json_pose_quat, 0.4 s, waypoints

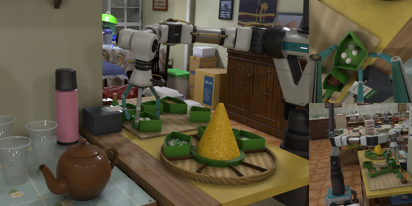R 647 -251 47, -1 -17 -99, 100 -5 0, 95, tips 0 -90 200, 31 18 199, -31 18 200. Base. Camera 1340 880 463, -54 -80 -25, -83 56 3
{"arm": {"position": [0.647, -0.251, 0.047], "rotation": [0.059, 0.722, 0.687, -0.061], "gripper": 0.095, "thumb": [0.000, -0.090, 0.200], "index": [0.031, 0.018, 0.199], "middle": [-0.031, 0.018, 0.200]}, "base": [0.000, 0.000, 0.000]}

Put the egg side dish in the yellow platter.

{"arm": {"gripper": 0.060, "thumb": [0.000, -0.078, 0.200], "index": [0.019, 0.011, 0.199], "middle": [-0.019, 0.011, 0.200]}}
